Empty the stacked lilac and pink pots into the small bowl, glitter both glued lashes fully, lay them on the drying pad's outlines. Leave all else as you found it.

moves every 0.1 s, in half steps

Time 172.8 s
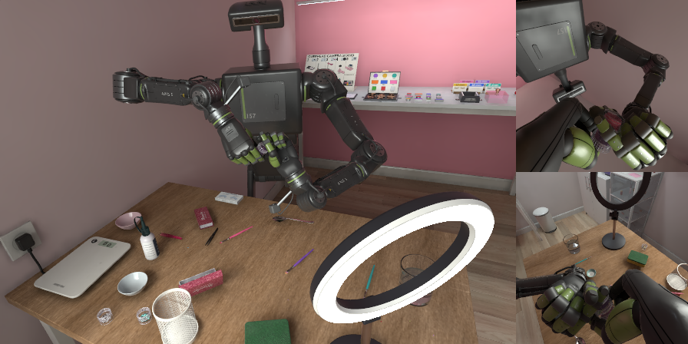C526 R494583441550580534521527406000t520532622i518546621m506545560r490543556l478542551e399536486 L496567440452417473519520404000t509449616i519463619m507455563r490457556l478458551e581606479

Li506526480
hold
hold
Lt510479489i507528477
Lt510479490l500500499
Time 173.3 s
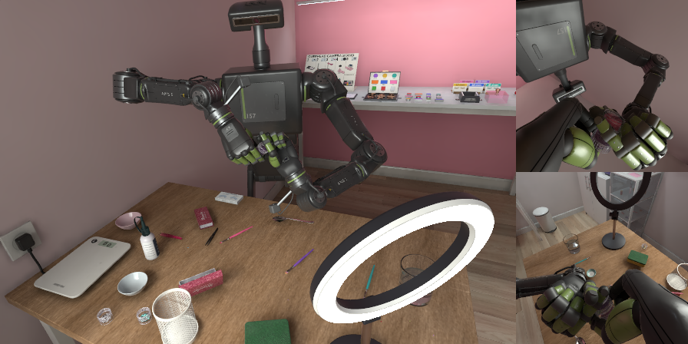C526 R494583440550580534520527406000t520532622i518546621m506545560r490543556l478542551e399536486 L496567440452417473519521404000t509449616i519463620m507455563r490457556l478458551e581606479

L498506499t509487495i504519486m500500502r500500501l500501501
L500506500t506509504i499492501m500501506r500501504l500500503
L500506500t504528508i496469507m500503509r500502509l501502507
L500506500t504532507i496464506m500501508l500501504
L501508503t507534506i496463505m500500503
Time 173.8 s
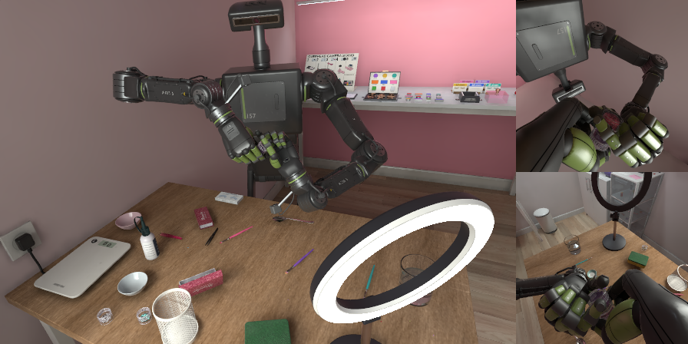C526 R495582441550580533521526406000t519532622i518546621m506546560r490543556l478542551e399536486 L496567440452417472520521404014t512474623i516434625m507457572r490459564l478460557e581606479

L502510505t508523502i498484501m500500503r500500502l500500502
L504510506t503506501i499496500m499500503
L504510506t500496500i500501500
L502510505
L502512505t499495500l501501501
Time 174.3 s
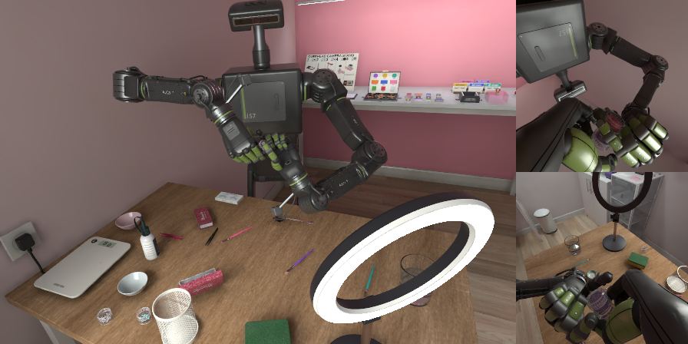C526 R495582441549581533521525406000t518532622i518546621m506546560r490543556l478542551e399536486 L497569440452417472519521404027t515482624i515425625m506456577r490459566l478460559e581607480

L500512504i500501500
L500508504m500500498
hold
hold
hold
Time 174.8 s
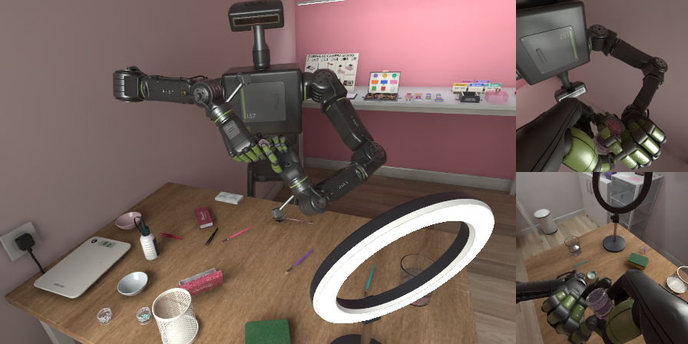C526 R495582441550580533521525406000t518532622i518546621m506546560r490543556l478542551e399536486 L497571441452417472520521404025t515481625i515426625m506456574r490460566l479461559e581608480

L502500501504504502500e496496494
L502504501506510502500
L502504501506510502500
L502504501506510502500
hold
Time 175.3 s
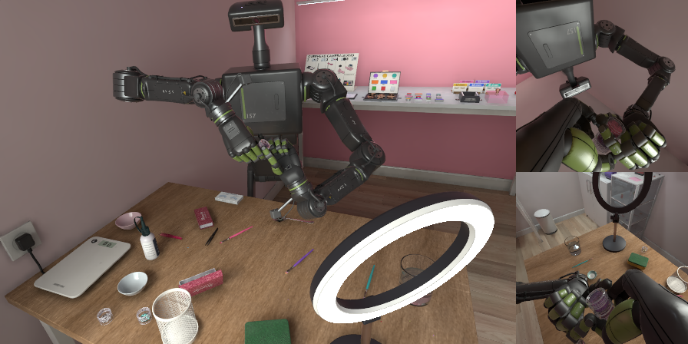C526 R495582441550580533521525406000t518532622i518546621m506546560r490543556l478542551e399536486 L498573440452417472512526404025t515481625i515426625m506456574r490460566l479461559e580607480

L501498503
hold
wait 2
L499494502t500494500i500505500
L497492501
L498492499i500505500
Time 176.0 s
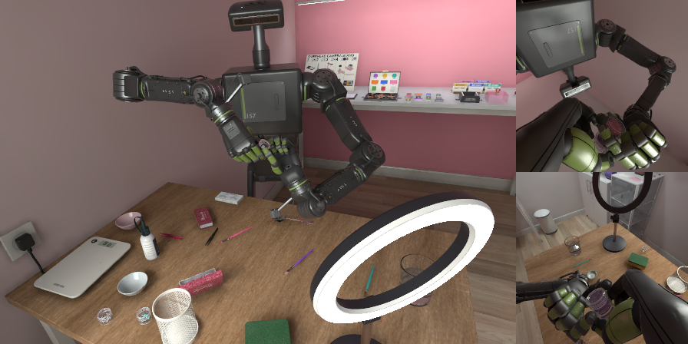C526 R495582441550580533521525406000t518532622i518546621m506546560r490543556l478542551e399536486 L498572440452417472512526404020t515477625i515429625m506457574r490460566l479461559e580607479

L497494501t500500499i500505500
L497494501t500501500i500505500
L497492501t500501500i500505500
L496492500i500505500
L496492500i500505500
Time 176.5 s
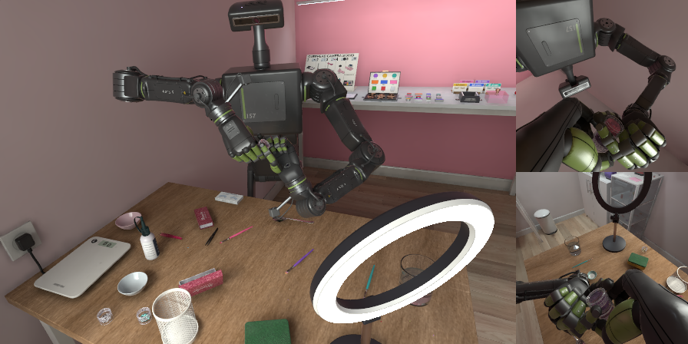C526 R495582441550580533521525406000t518532622i518546621m506546560r490543556l478542551e399536487 L497571440452417472512526404016t515478625i516435626m506457573r490460566l479461559e579607479

L497492501i500505500
L497492501i500506500
Li500506500
L498494499i501506500
Lt500498500
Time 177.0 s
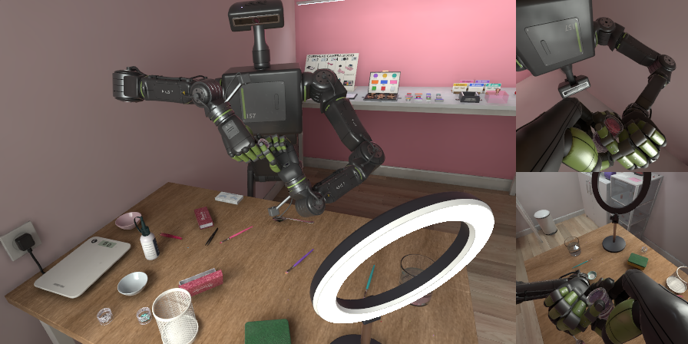C526 R495581440550580532521525405000t519532622i518546621m506546560r490543556l478542551e399536487 L496570440452417472512526404013t515477625i516442626m506457573r490460566l479461559e579607479

L497494501t500493499i501505498m500500501
Lt500489498i501509496m501500498r500500497l500500498
Lt501487497i502511495m501500497l501500497
Lm500500497r500500497
Lt500487497m500500497r500500497l501499497
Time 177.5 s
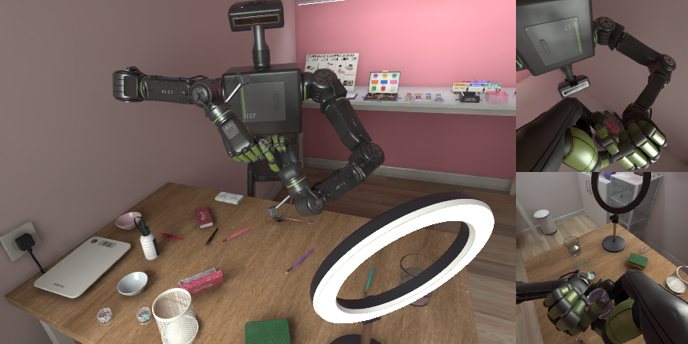C526 R495581440550580532521525406000t519532622i518546621m506546560r490543556l478542551e399536487 L496570440452417472512526404008t516474624i517447624m506456570r490460563l479461557e579607479

R502500505 Li501508498m500500497
Lt501476493i503519492m500500497r500500497l500500498
Lt503465486i506531482m500500497r500499497l500500498
Lt502471489i505527485m500500497l500500498
Lt503469488i506527485r500499497l500499498
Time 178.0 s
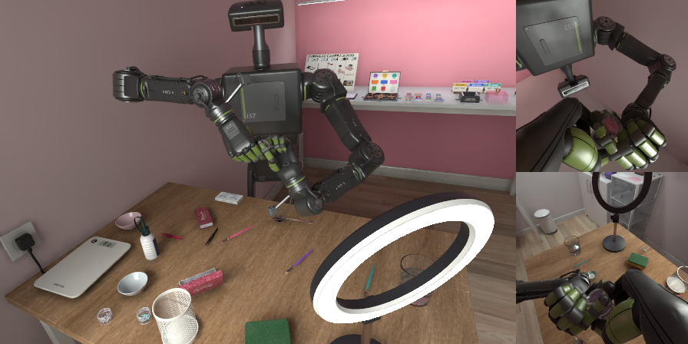C526 R495582441550580533521525406000t518532622i518546621m506546560r490543556l478542551e399536486 L496569440452417472511526404003t516471623i517450623m506454564r490459559l479460553e579607478

Lt503465485i506528484m500501499
Lt504462482i507531480r500499498l500499499
Lt503461480i507533478l500499499
Lr500499499
Lt502462481r500499499
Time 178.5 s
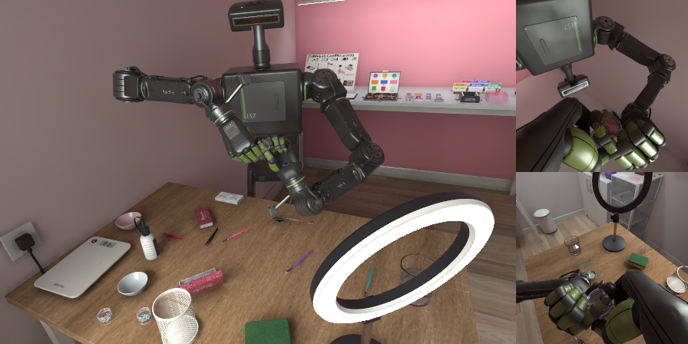C526 R495582441549581533521525406000t518532622i518546621m506546560r490543556l478542551e399536486 L496569439452417471512526404002t518469623i517451623m506454563r490458556l478458551e579607478

hold
hold
hold
hold
hold
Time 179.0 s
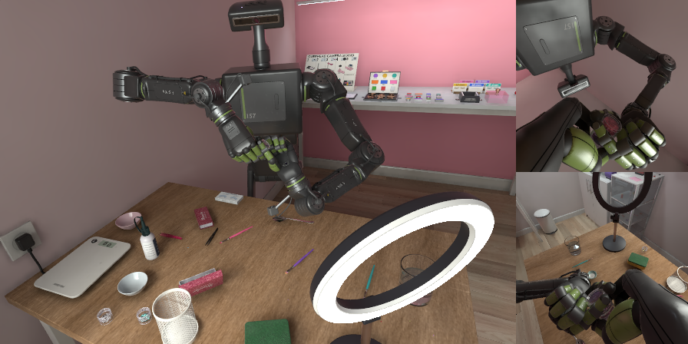C526 R495582441549581533521525406000t518532622i518546621m506546560r490543556l478542551e399536486 L496569439452417471512526404002t517469623i518451623m506454563r490457556l478458551e579607478

R499496502497504501500 L499498502503494497500
R499496502493508501500 L499498502510486496500
R501496503491508501500e501480507 L499498502512484496500t503461481i507534477m500501500
R501496503490508503500 L499498502512484496500
R499496502490510503500 L500498500512484496500
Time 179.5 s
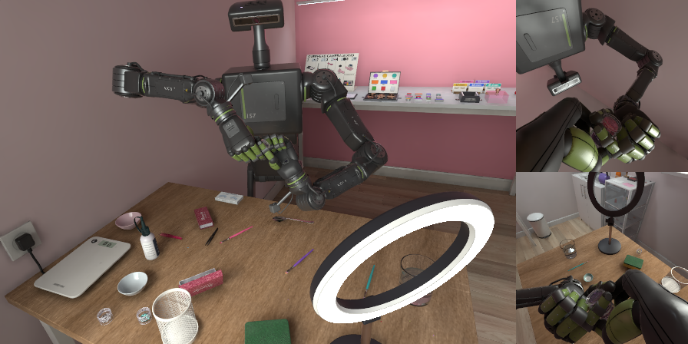C526 R495582440550583526516521403000t518532622i518546621m506546560r490543556l478542551e399532488 L496569439453422460522534409001t518469623i518452622m506454561r490457556l478458551e583608482

R499496502493510501500 L498500499512484496500
R499496502495506502500 L499500502510488497500
L499500502
hold
R500496500
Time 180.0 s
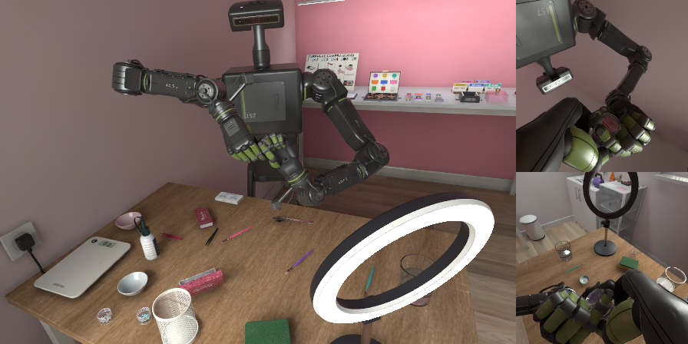C526 R495582440550584522512518402000t518531622i518546621m506546561r490543556l478542551e399531488 L496569439455425452529539413000t519468623i518452622m506454560r490457556l478458551e585610485

hold
hold
hold
hold
R499496502493506501500 L499500502507492499500
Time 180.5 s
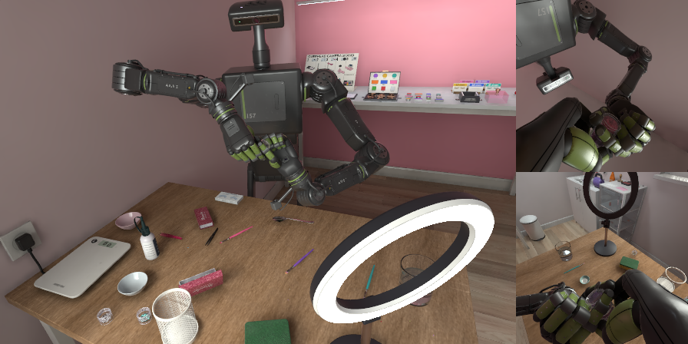C526 R495582440550584522512518402000t518531622i518546621m506546561r490543556l478542551e399531488 L496569439455425452529539412000t519468623i518452622m506454560r490457556l478458551e585610485

R499496502490510503500 L498500499512484496500
R499496502490512503500 L498498499515480495500
R499496502490510503500 L500500500517480496500
R501496503493506501500 L500502500512488496500
hold
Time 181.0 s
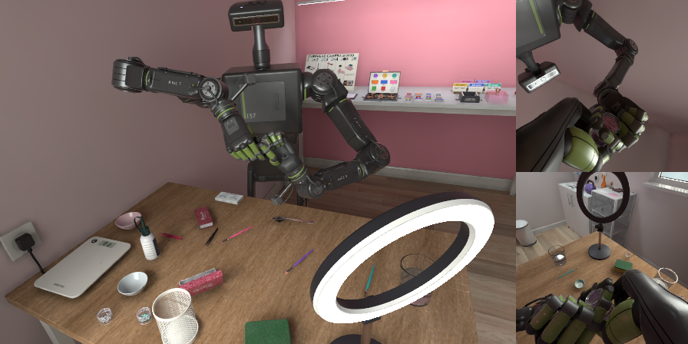C526 R495582440550585514506513401000t518531622i518546621m506546561r490543556l478542551e400529489 L496569438460432439541546421000t520468623i518452622m506455559r490457556l478458551e588613490

R500496500
hold
L497500501
hold
hold
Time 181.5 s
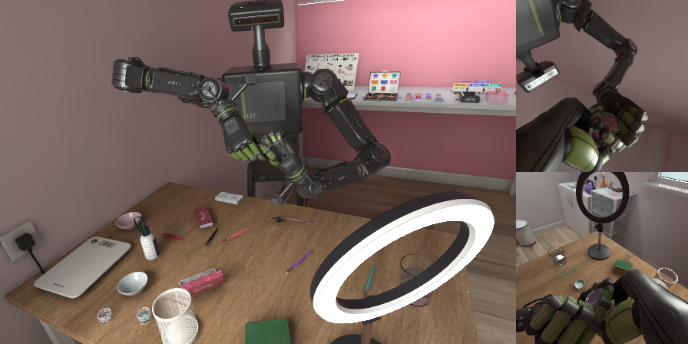C526 R495582440551585514506513401000t518531622i518546621m506546561r490543556l478542551e400529489 L496569438459432439541546421000t520468623i518452622m506455559r490457556l478458551e589613490

hold
hold
R501498503502498501500t502536484i506472482m501499502
R501498503507492499500t501529489i504478488m501499501r499500499l500500499
R501498503509488499500t500522493i503485493
